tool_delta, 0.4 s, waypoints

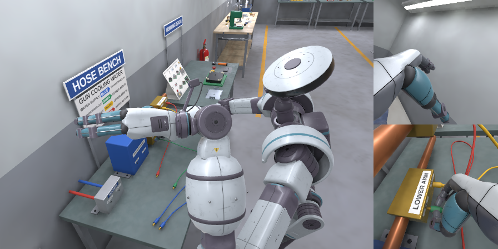R -245 1010 1281, -57 82 -3, 35 28 89, 2, tips 24 40 133, 27 71 136, 9 56 79. L -202 304 460, -87 28 39, 48 41 77, 119, tips 21 14 152, 30 -130 154, 6 -130 154. Base. Camera 1058, -2 57 82, 100 4 0

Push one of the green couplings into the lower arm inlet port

R505500503500500500498t503521489i504480488m500500500 L500500500 B500500500
